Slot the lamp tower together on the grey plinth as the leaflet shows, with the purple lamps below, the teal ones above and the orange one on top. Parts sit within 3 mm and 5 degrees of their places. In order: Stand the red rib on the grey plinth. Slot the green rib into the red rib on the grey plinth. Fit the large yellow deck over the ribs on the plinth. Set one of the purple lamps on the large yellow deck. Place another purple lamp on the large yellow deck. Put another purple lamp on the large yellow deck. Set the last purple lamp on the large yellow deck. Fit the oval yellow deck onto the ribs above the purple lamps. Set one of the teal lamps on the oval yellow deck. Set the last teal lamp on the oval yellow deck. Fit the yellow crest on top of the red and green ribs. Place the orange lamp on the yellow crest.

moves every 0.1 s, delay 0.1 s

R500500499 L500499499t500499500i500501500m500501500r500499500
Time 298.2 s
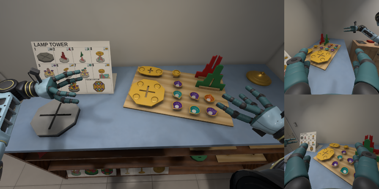C549 R577585322452507588587520545112t519434631i519566631m481566631r481434631e560612219 L436597346598507518518496402112t519566631i519434631m481434631r481566631e405591263 E485549

L499500496500499501500t500488500i500512500m500512500r500488500
L496500491500499502500t500488500i500512500m500512500r500488500
L490501481499497504500t500489500i500511500m500511500r500489500
L483502469498496507500t500489500i500511500m500511500r500489500
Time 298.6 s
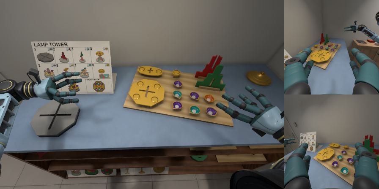C549 R577585322452507588587520545112t519434631i519566631m481566631r481434631e560612219 L435597345598508519519496402095t519555631i519444631m481444631r481556631e404591261 E485549

L476504456497494510500t500489500i500511500m500511500r500489500
L471505445496492513500t500489500i500511500m500511500r500489500
L468505438495491514500t500498500i500504500m500504500r500496500
L467505435495491515500t500487498i500521498m500521498r500479498
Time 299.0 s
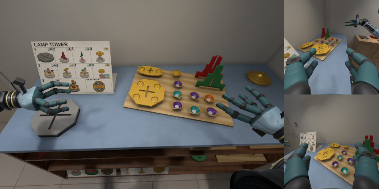C549 R577585322452507588587520546112t519434631i519566631m481566631r481434631e560612219 L426599329593522527529496404069t519542631i519456631m481456631r481544631e394595240 E485549

L467505435495491515500t500496500i500506500m500506500r500494500
L468506435495492515500t500484498i500523496m500523496r500477496
L468506436495492515500t500505500i500494500m500494500r500506500
L468505436495492515500
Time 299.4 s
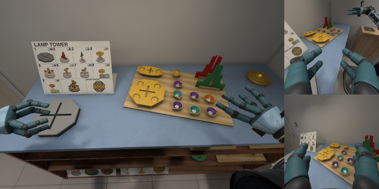C549 R577585322452507588587520546112t519434631i519566631m481566631r481434631e560612219 L416601311586537535539496408043t519531630i519472630m481472630r481528630e387592221 E485549

L470504440495493515500t500509501
L473504445495494514500
L478504456496495511500
L484503467497496508500
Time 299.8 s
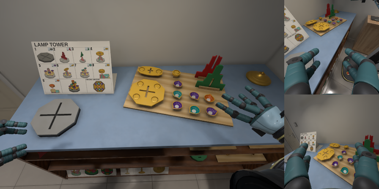C549 R577585322452507588587520546112t519434631i519566631m481566631r481434631e560612220 L406603293575552541548499412063t519540631i519461631m481461631r481539631e386585200 E485549

R501500500 L490502480497498505500i500499500m500499500r500501500
L495501489498499503500
hold
hold
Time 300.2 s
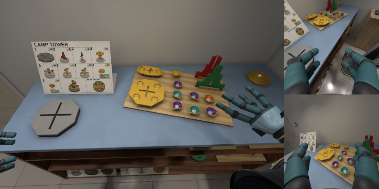C549 R577585322452507588587520545112t519434631i519566631m481566631r481434631e560612220 L403604286571557542551500414064t519540631i519460631m481460631r481540631e390586193 E485549

hold
L500500500
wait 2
R501498501500500502500
R500494505501500507500
R499487509502499515500e505503507
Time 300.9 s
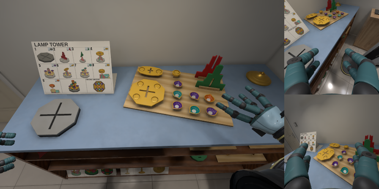C549 R577585322452507588587521545112t519434631i519566631m481566631r481434631e560612220 L402604286571557541551500414064t519540631i519460631m481460631r481540631e390585193 E485549

R497479515502498523500e509505511
R496470520502496532500e513506515
R496463524501494541500e515508520
R497457526500490550500e516508525
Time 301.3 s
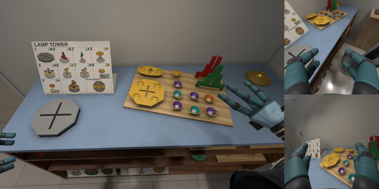C549 R576579327450495587579538548112t519434631i519566631m481566631r481434631e563614223 L402604286571557541551500414064t519540631i519460631m481460631r481540631e390585193 E485549

R498452529497486558500e518508529
R500449531494480565500e520507534
R502447534491474571500e522506537
R504448537487468577500e523504541
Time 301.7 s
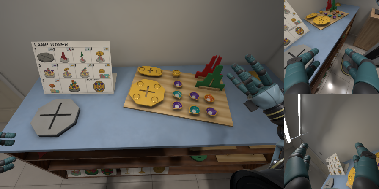C549 R575564336450466580537575555112t519434631i519566631m481566631r481434631e569616232 L402604286571557541551500414064t519540631i519460631m481460631r481540631e390586193 E485549

R509453545483462582500e522503547
R515461555479456587500e520500553
R518471566476452591500
R517482576473449592500
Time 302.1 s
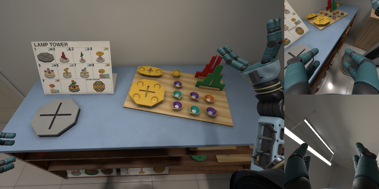C549 R578547349463439570445575536112t519434631i519566631m481566631r481434631e577617247 L402604286571557541551500414064t519540631i519460631m481460631r481540631e390586193 E485549

R513493583471448592500
R509504588469449591500
R510518593467453593500
R514533597465459595500e514473558
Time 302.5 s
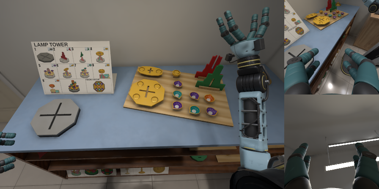C549 R583543375488435575404488475112t519434631i519566631m481566631r481434631e583614266 L402604286571558541551500414064t519540631i519460631m481460631r481540631e390585192 E485549

R517546595463467596500e512468556
R520554587463476595500e513464553
R523557573464486592500e512461547
R525557558466496587500e512459542
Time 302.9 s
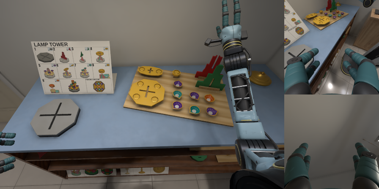C549 R588555406506466594481407468112t519434631i519566631m481566631r481434631e586605284 L402604286570558541551500414064t519540631i519460631m481460631r481540631e390586192 E485549

R527554542468504581500e512458536
R529549527471511575500e512459530
R531543514473516567500e511461525
R530536504476520559500e509465520
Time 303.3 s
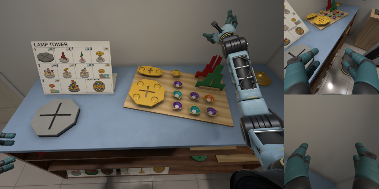C549 R598576424515517597574432500112t519434631i519566631m481566631r481434631e590589298 L402604286571558541551500414064t519540631i519460631m481460631r481540631e390586192 E485549

R529529497479521551500e508468516
R525523493483521542500e506473513
R521517491486518534500e505478509
R516512491490515525500e504483507
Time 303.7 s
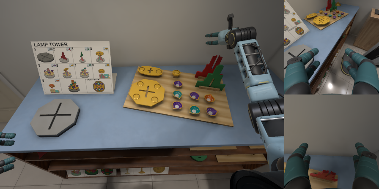C549 R607587424518547586598482490112t519434631i519566631m481566631r481434631e593580303 L402604286571558541551500414064t519540631i519460631m481460631r481540631e390586192 E485549

R511507492493510517500
R506503495496506509500
hold
R501500498
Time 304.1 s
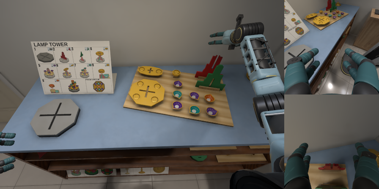C549 R610590422517557581598499480112t519434631i519566631m481566631r481434631e593578303 L402604286571558541551500414064t519540631i519460631m481460631r481540631e390586192 E485549

hold
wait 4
R500498498
hold
hold
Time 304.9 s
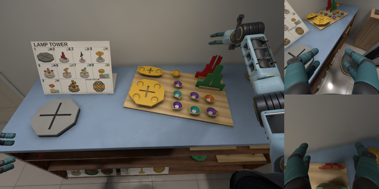C549 R610590422517557580598500479112t519434631i519566631m481566631r481434631e593578304 L402604286571558541551500414064t519540631i519460631m481460631r481540631e390586192 E485549

hold
R500506498
R500513498t500506500i500494500m500494500r500506500
R500524497t500512500i500488500m500488500r500512500
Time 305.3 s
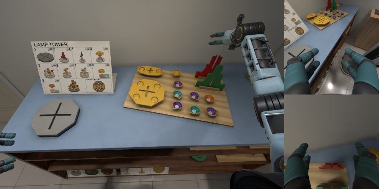C549 R610591421517557580598500479112t519436631i519565631m481565631r481435631e594578303 L402604286571558541551500414064t519540631i519460631m481460631r481540631e390586192 E485549

R500529497t500512500i500488500m500488500r500512500
R500528497t500511500i500489500m500489500r500511500
R500520498t500511500i500489500m500489500r500511500
R500511499t500511500i500489500m500489500r500511500
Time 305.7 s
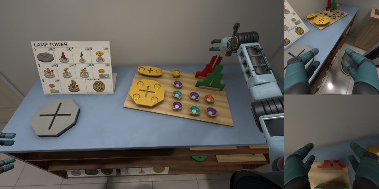C549 R610600421517557580598500479083t519451631i519550631m481550631r481450632e593582301 L402604286571558541551500414064t519540631i519460631m481460631r481540631e390586192 E485549

R500505499t500505500i500495500m500495500r500505500
Rt500507500i500488500m500488500r500512500
Rt500503500i500497500m500497500r500503500
Rt500501500i500499500m500499500r500501500
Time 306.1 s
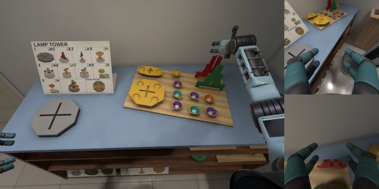C549 R610601421517557580598500479064t519460631i519540632m481540632r481460632e593582301 L402604286571558541551500414064t519540631i519460631m481460631r481540631e390586192 E485549

Rt500512499i500483498m500483498r500517498
R500501498t500500499i500499500m500499500r500501500
R500506498t500498500
R500512498t500494500i500507500m500507500
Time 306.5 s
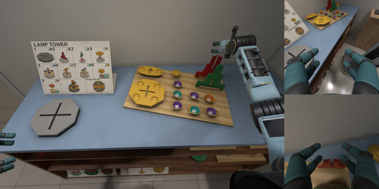C549 R610602421517557580598500479054t519464631i519534631m481534631r481466631e593582301 L402604286571558541551500414064t519540631i519460631m481460631r481540631e390586192 E485549

R500519499
R500521499
R500520499
R500515498
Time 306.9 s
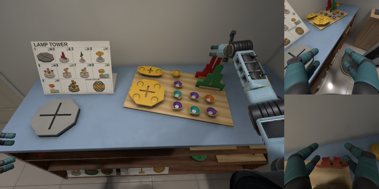C549 R610608421517557580598500479063t519460631i519540631m481540631r481461632e592584301 L402604286571558541551500414064t519540631i519460631m481460631r481540631e390586192 E485549

hold
hold
hold
Rt500512500i500488500m500488500r500511500
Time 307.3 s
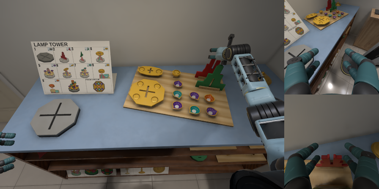C549 R610611421517557580598500479064t519460631i519540631m481540631r481461632e592585300 L402604286571558541551500414064t519540631i519460631m481460631r481540631e390586192 E485549

hold
Rt500512500i500488500m500488500r500512499
Rt500511500i500488500m500499500r500500499
Rt500501500i500496499m500494499r500507499
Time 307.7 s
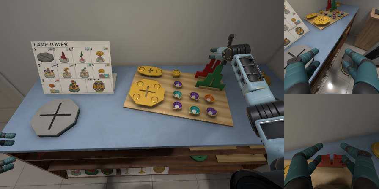C549 R610611421517557580598500479039t519473631i519528631m481532632r481467632e592585300 L402604286571558541551500414064t519540631i519460631m481460631r481540631e390586192 E485549

Rt500503498i500491497m500486497r500515497
Rt500507496i500486494m500478494r500523494
R500499499t500509497i500486495m500477494r500524494
Rm500477494r500523494
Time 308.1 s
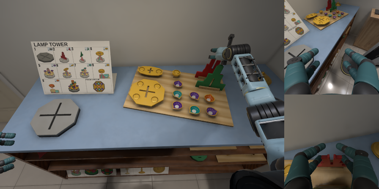C549 R610611421517557580598500479015t519482628i519513627m481531631r481468631e592585300 L402604286571558541551500414064t519540631i519460631m481460631r481540631e390586192 E485549

Rt500502500i500496499
R500499499i500499500
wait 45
R500498499
R500496499
R500490499
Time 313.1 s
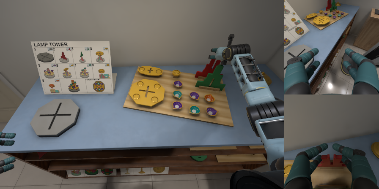C549 R610610421517557580598500479010t519484628i519510626m481531631r481468631e592585301 L402604286571558541551500414064t519540631i519460631m481460631r481540631e390586192 E485549

R500482498
R500470498
R500458498e506486504
R500448499e505482507
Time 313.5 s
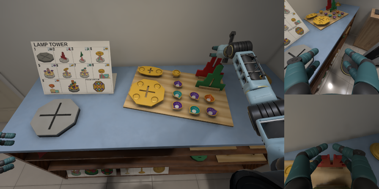C549 R610606421517557580598500479010t519484628i519510626m481531631r481468631e592584301 L402604286571558541551500414064t519540631i519460631m481460631r481540631e390586192 E485549

R500442499e504479509
R500439499e502477511
R500438499
R500437499
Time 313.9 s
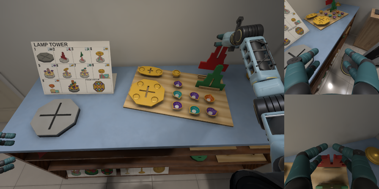C549 R610586421517557580598500479010t519484628i519510626m481531631r481468631e594576304 L402604286571558541551500414064t519540631i519460631m481460631r481540631e390586192 E485549

R500437498
R500437498
R500437498
R500438497
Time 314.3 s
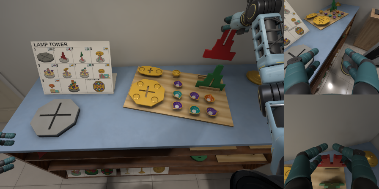C549 R610569421517557580598500479010t519484628i519510626m481531631r481468631e593569307 L402604286571558541551500414064t519540631i519460631m481460631r481540631e390586192 E485549

R500438493
R500440487
R500442480
R501449478
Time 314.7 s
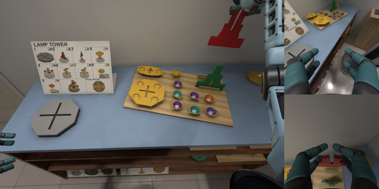C549 R610547419517557580598500479010t519484628i519510626m481531631r481468631e590556311 L402604285571558541551500414064t519540631i519460631m481460631r481540631e390586192 E485549

R501460480
R501474485
R500486491
hold
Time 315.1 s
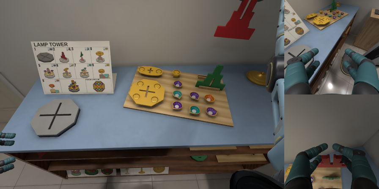C549 R610535413517557580598500479010t519484628i519510626m481531631r481468631e591553311 L402604286571558541551500414064t519540631i519460631m481460631r481540631e390586192 E485549

hold
hold
hold
hold
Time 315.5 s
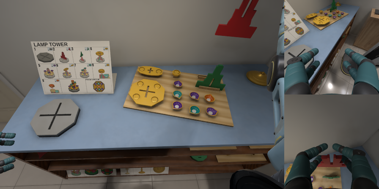C549 R610534412517557580598500479010t519484628i519510626m481531631r481468631e591552311 L402604286571558541551500414064t519540631i519460631m481460631r481540631e390586192 E485549

R500499499
hold
hold
hold
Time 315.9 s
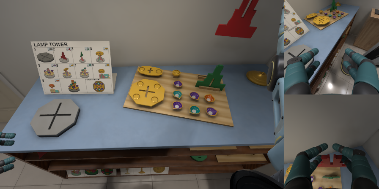C549 R610534413517557580598500479010t519484628i519510626m481531631r481468631e591552311 L402604286571558541551500414064t519540631i519460631m481460631r481540631e390586192 E485549

hold
hold
hold
hold
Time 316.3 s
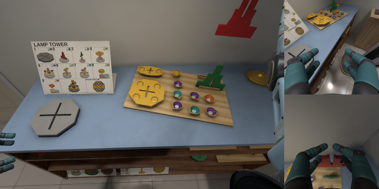C549 R610534413517557580598500479010t519484628i519510626m481531631r481468631e591552311 L402604286571558541551500414064t519540631i519460631m481460631r481540631e390586192 E485549

hold
hold
hold
hold
B501501504
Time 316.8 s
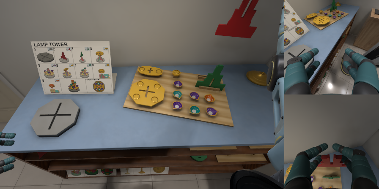C549 R610534413517557580598500479010t519484628i519510626m481531631r481468631e591552311 L402604286571558541551500414064t519540631i519460631m481460631r481540631e390586192 E485549

B504506514
B509512530
B514519545
B517524558
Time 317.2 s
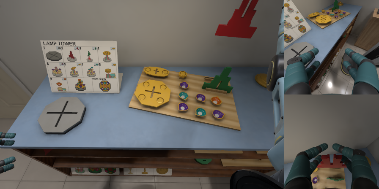C549 R610534413517557580598500479010t519484628i519510626m481531631r481468631e589552312 L401603286570558542551500414064t519540631i519460631m481460631r481540631e388585193 E485549

B519528567
B521530572
B521531573
B520530571
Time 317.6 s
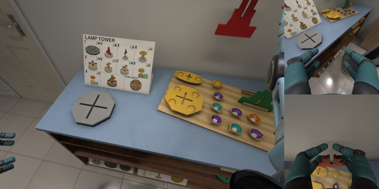C549 R610534413517557580598500479010t519484628i519510626m481531631r481468631e595552308 L402604285571558541551500414064t519540631i519460631m481460631r481540631e391585194 E485549

B518527565
B516522554
B512516540
B508510525
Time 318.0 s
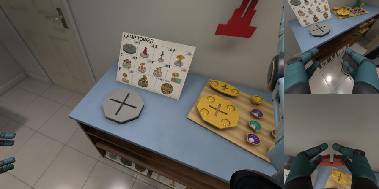C549 R610533412518557580598499479010t519484628i519510626m481531631r481468631e592552311 L403604285571557541551500414064t519540631i519460631m481460631r481540631e392586191 E485549

R505501498500500501500
hold
R503500498
hold
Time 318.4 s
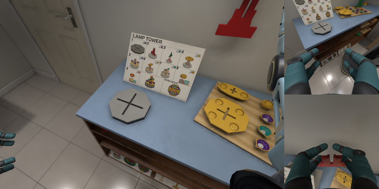C549 R610534412517558580598500479010t519484628i519510626m481531631r481468631e590552311 L402604285570558541551500414064t519540631i519460631m481460631r481540631e390586192 E485549

hold
hold
hold
hold
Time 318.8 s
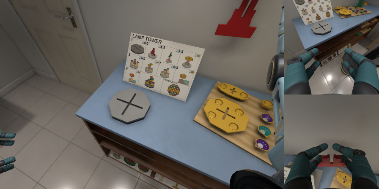C549 R610534413517558580598500479010t519484628i519510626m481531631r481468631e591552311 L402604286571558541551500414064t519540631i519460631m481460631r481540631e390585192 E485549

hold
hold
hold
hold
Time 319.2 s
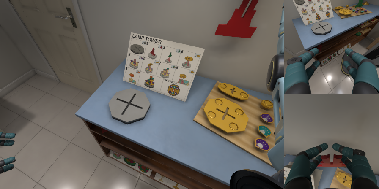C549 R610534413517558580598500479010t519484628i519510626m481531631r481468631e590552311 L402604286571558541551500414064t519540631i519460631m481460631r481540631e390586192 E485549

hold
hold
R500501498 L500501499
R500507498e499507500 L500507499e499507501
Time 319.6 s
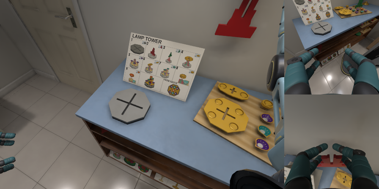C549 R610534413517558580598500479010t519484628i519510626m481531631r481468631e591552311 L402604286571558541551500414064t519540631i519460631m481460631r481540631e390586192 E485549

R500514498e499515500 L500515499e499515501
R500519499e499519501 L500520499e499521501
R500517499e499517501 L500517499e499518501
hold
